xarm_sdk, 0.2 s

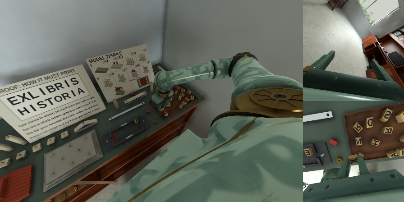R 364 -314 880, -1 -1 -100, -2 -100 1, 25. L -32 376 626, -91 34 -25, 10 75 65, 110. Base. Head -38 51. Camera 122 -47 1380, 49 -39 -78, -62 -79 0
right.set_servo_cartesian([364.0, -313.6, 880.0, 179.6, 0.7, -1.0])
right.set_gripper_position(192)
left.set_servo_cartesian([-32.1, 376.4, 626.5, 110.9, -45.7, -126.0])
left.set_gripper_position(850)
base.move(0.0, 0.0, 0.0)
head.move(-38.0, 51.1)

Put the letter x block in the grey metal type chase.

right.set_servo_cartesian([374.9, -269.8, 879.5, 180.2, 0.5, 21.0])
right.set_gripper_position(122)
left.set_servo_cartesian([-32.4, 376.4, 626.5, 110.9, -45.7, -126.0])
base.move(-0.1, -0.2, 0.0)
